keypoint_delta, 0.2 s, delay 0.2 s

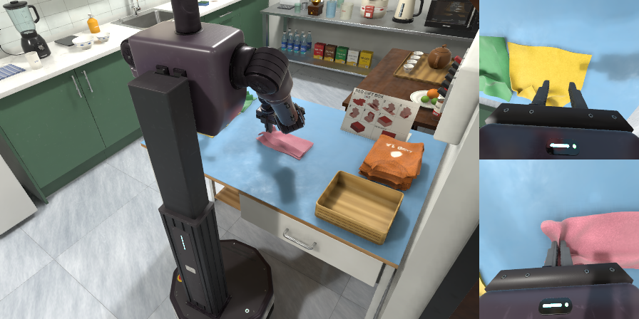R 90 899 1318, 4 99 14, 80 5 -59, 5. L -206 807 1420, 7 99 12, -48 14 -87, 39. Base. Camera 1739, -4 63 77, 100 6 0

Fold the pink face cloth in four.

R522479485489497507482500512 L500500499 B500500500
